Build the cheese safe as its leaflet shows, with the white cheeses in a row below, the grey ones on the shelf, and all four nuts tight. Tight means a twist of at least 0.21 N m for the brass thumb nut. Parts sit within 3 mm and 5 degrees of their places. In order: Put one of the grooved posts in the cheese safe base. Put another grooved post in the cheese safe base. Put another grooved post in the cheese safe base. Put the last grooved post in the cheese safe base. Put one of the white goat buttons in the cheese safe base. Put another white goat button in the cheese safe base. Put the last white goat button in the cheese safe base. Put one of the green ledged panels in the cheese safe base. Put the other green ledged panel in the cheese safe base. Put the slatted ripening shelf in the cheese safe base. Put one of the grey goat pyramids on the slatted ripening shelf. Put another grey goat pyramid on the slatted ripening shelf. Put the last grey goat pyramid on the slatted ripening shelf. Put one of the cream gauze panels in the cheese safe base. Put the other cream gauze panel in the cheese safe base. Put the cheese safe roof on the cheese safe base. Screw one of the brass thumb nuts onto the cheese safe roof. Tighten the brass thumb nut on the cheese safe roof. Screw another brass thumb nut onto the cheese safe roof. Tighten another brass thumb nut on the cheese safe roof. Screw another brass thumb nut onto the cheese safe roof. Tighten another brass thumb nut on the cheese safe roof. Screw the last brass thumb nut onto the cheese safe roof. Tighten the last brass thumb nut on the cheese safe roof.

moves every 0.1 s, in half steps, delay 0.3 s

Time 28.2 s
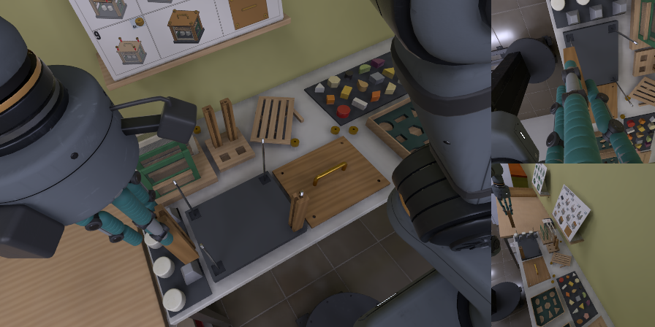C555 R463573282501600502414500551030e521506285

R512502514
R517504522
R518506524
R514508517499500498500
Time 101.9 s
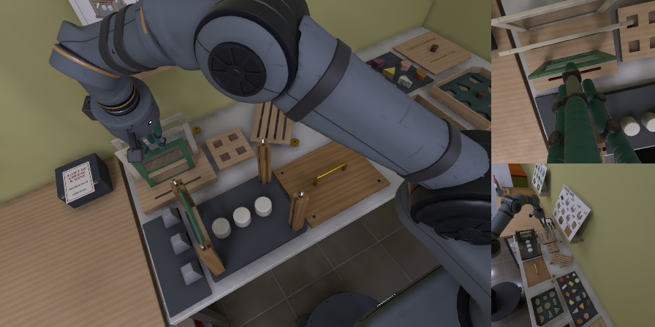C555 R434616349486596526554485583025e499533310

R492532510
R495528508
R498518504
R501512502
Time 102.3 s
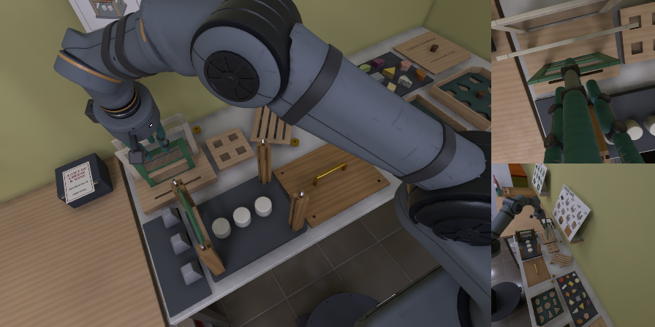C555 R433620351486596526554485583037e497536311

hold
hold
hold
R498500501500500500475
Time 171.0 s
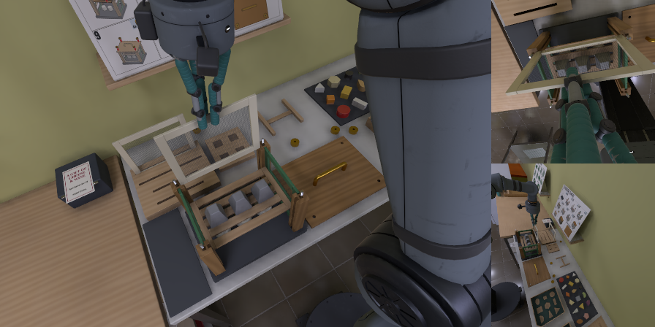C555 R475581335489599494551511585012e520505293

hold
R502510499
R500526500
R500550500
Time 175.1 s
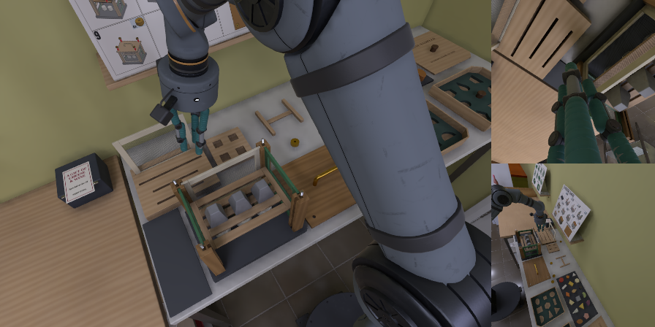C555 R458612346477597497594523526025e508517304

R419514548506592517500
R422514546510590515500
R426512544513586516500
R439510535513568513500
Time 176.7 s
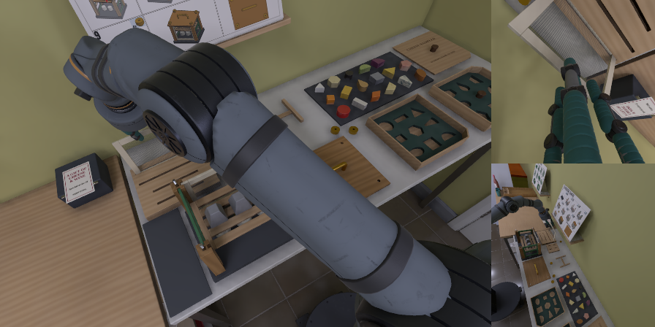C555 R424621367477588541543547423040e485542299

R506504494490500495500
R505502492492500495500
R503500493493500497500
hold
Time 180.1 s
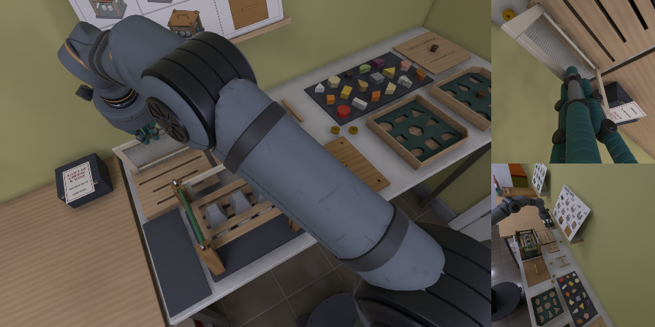C555 R427621361483594529546533417014e485541303

R504492495499500498500
R501496497
R500498500
hold
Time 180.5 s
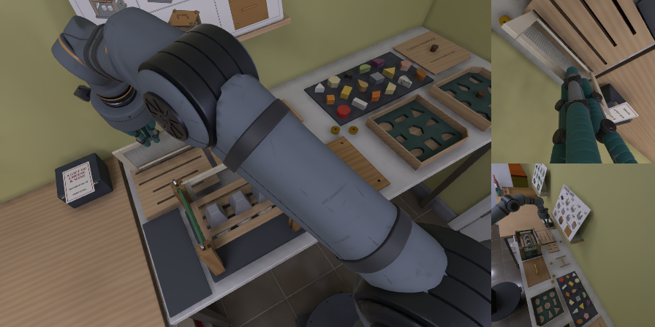C555 R429619358485595526546530417013e486539302

hold
R509488492500500500490
R519474481
R532454465
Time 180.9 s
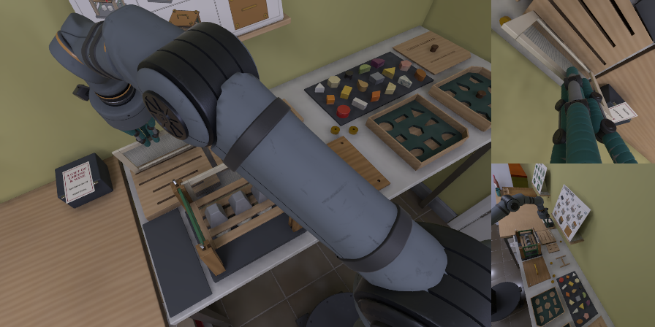C555 R429618357486596526546530416013e486539302

R546438453
R553428446e543432441
R557426444
R557426444
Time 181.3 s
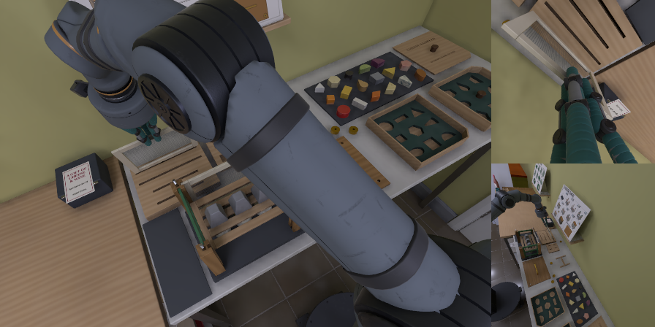C555 R434611352485595526546530417013e489532297

R558424446
R558424446
R558424443
R558426443
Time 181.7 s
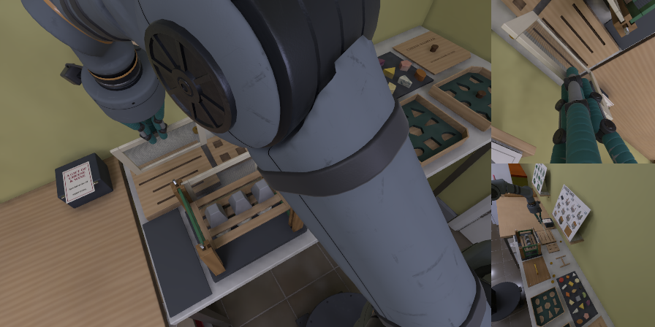C555 R446595340485595527546531417012e500516284

R557430441496500498500
R558442436491500494500
R561458429486502490500
R564478418481502489500
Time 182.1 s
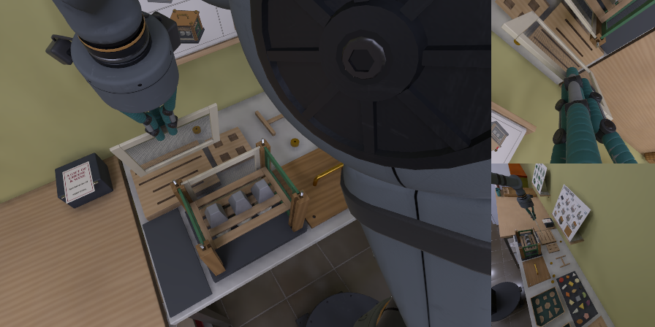C555 R458579328485595526546531417012e512505271

R565492412477502486500
R564498411475502483500
R559500419476502485500
R543502438481500489500
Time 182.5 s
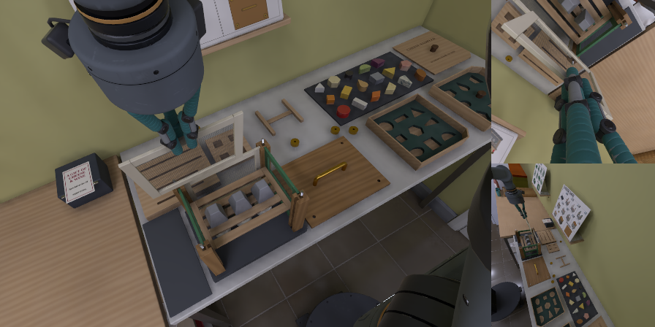C555 R471571312490598517547520414012e522500262

R530500459485500491500
R516500480
hold
hold
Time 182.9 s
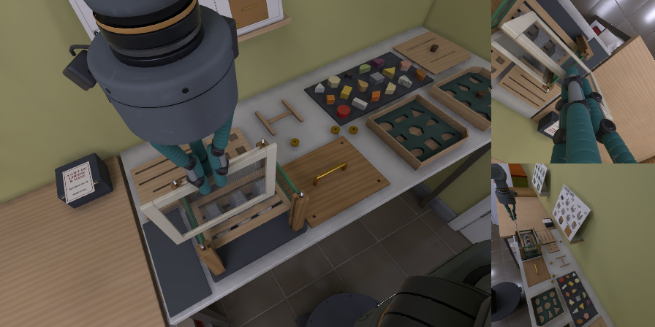C555 R482571297498600503547503412012e528499257

hold
R505500504
R513500508
R523502514
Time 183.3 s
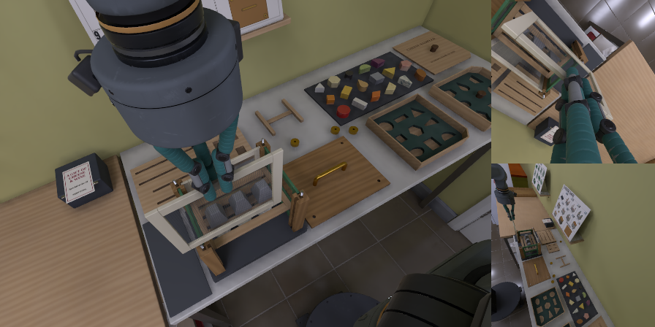C555 R484571295500600500547500412012e528499257

R531504518500502500500
R532508520
R526514519500502500500
R518520512
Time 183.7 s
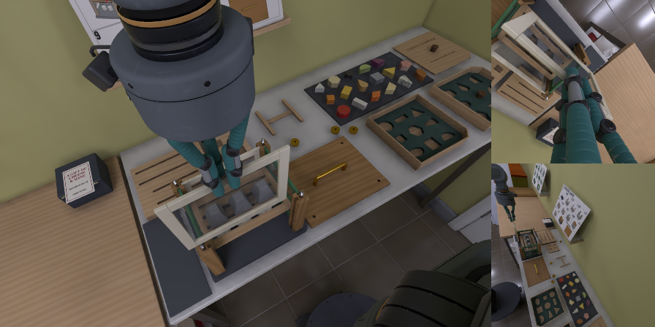C555 R487572297500600500547500412012e530498257

R509524506
R504522502
R502516499
hold
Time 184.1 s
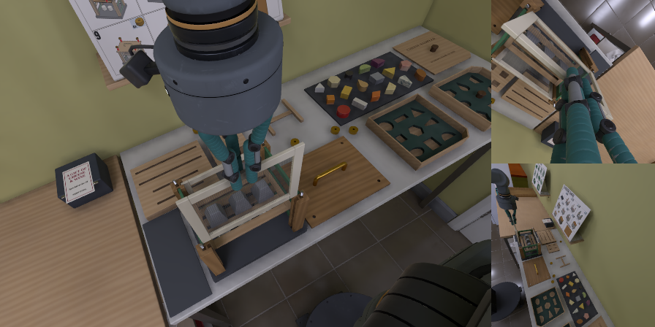C555 R492575301499600500546500411012e532498257

hold
hold
R498502501
hold
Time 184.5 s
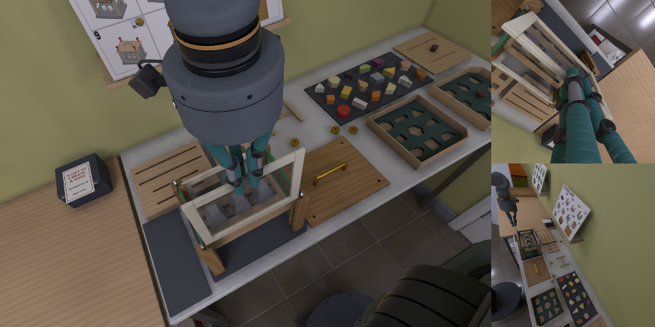C555 R492578301500600500546500411012e532498257

R500506500
R501508502
R500508500
R500508500
R500508500
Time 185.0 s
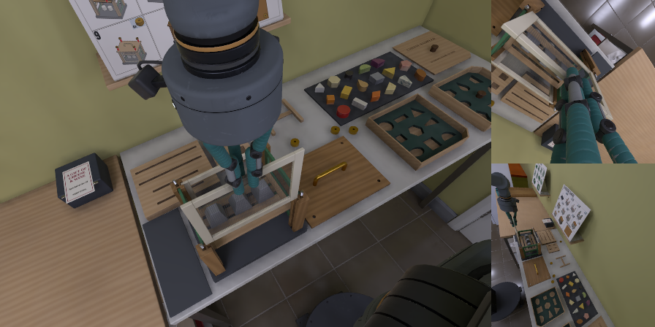C555 R492579301500600500546500411012e532498257

hold
hold
hold
hold
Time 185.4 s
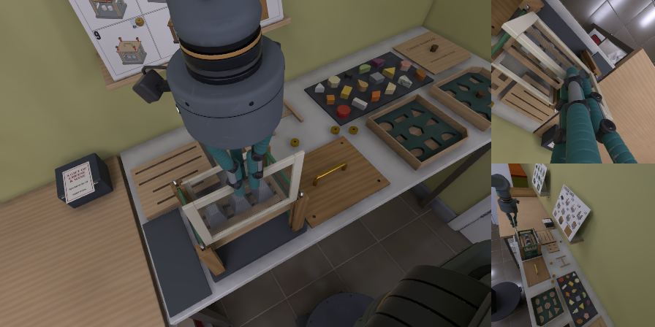C555 R492580301499600500546500411012e531498257

R499500498
R499496498
R497492499500500500500
R499490498
R500488500
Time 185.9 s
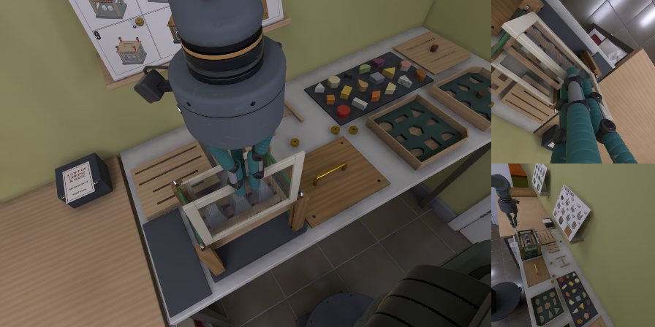C555 R493580301499600500546500411012e532498257

R501490502
hold
R500498500
hold
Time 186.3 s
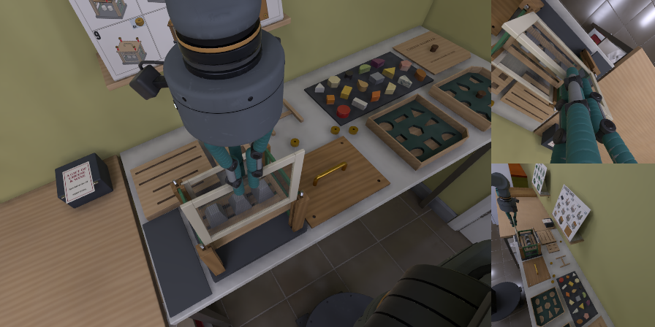C555 R492578301499600500546500411012e532498257

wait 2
R501502502
R501504502501500497500
R501508502
R500510500e492502495
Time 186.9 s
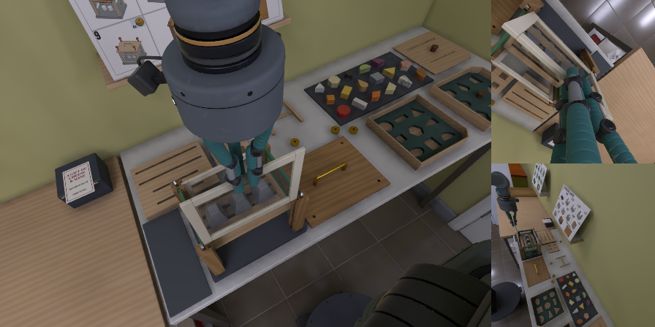C555 R492577301499600500546500411012e532498257

R500510500
R501510497
R500508500
R500506500
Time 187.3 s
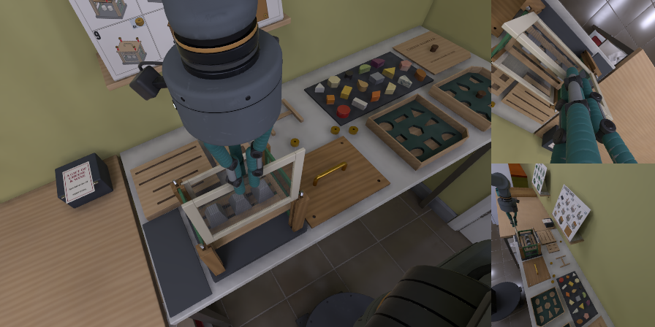C555 R492579301500600500546500411012e531498257

hold
hold
hold
R497502499
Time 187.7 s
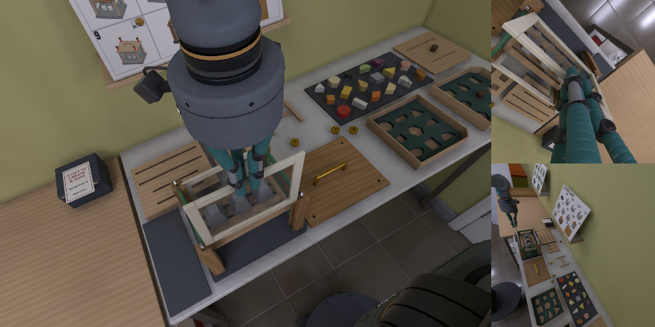C555 R493580301500600500546500411012e531498257

R497500499
R499496498
R499492498
R500488500
R501488502
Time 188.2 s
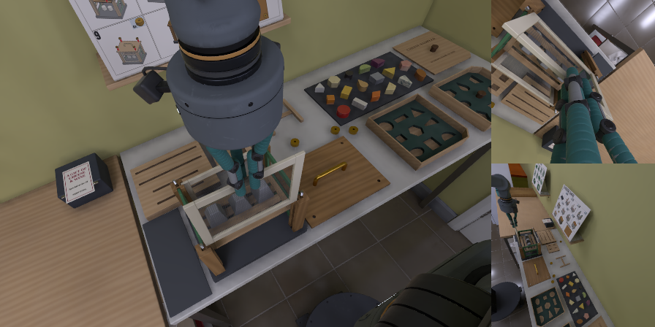C555 R492580301500600500546500411012e531498257

R500492500
R500494500
hold
hold
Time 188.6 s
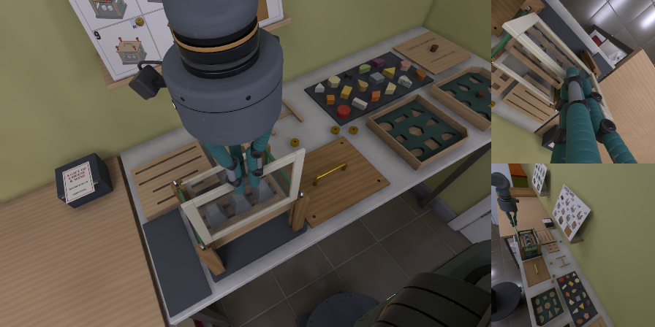C555 R492578301500600500546500411012e531498257

hold
R500502500
R500506500
R499508498502500499500
R499508498
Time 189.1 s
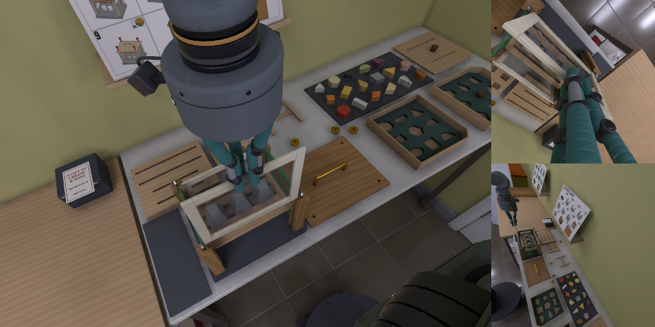C555 R493577301500600500546500411012e531498257

R500510500
R500510500
R501508502
R501506502
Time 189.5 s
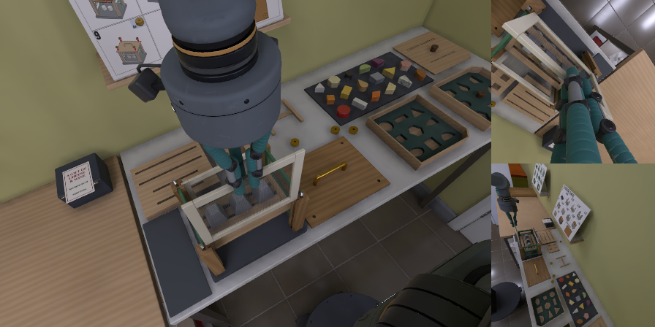C555 R492579301501600501546500411012e531498257

hold
hold
hold
R499502498
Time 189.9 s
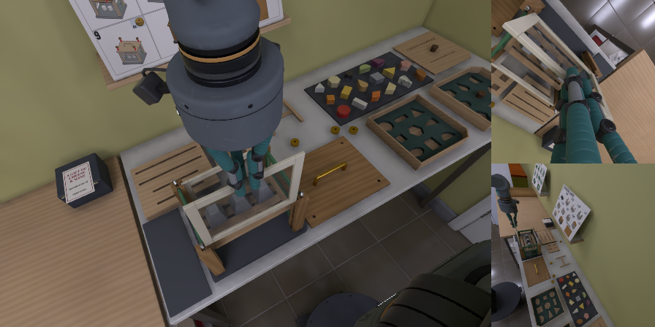C555 R493580301500600500546500411012e531498257

R499498498
R499494498
R500492500
R501488502
R501488502
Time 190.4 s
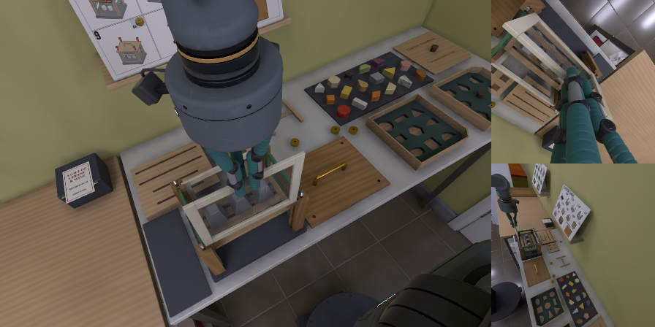C555 R492580301501600501546500411012e531498257

R500492500
R499496498
R500496500
R500498500
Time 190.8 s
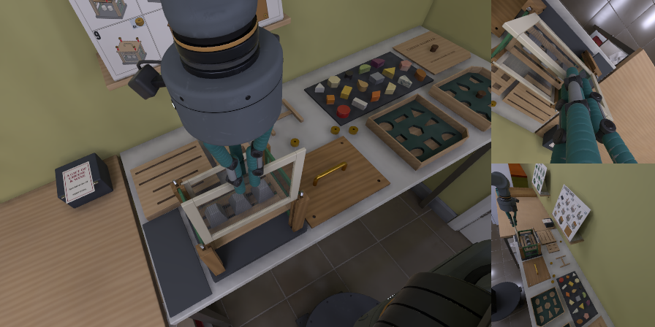C555 R493578301501600501546500411012e531498257

hold
hold
R500502500
R500504500501500497500
R498508501
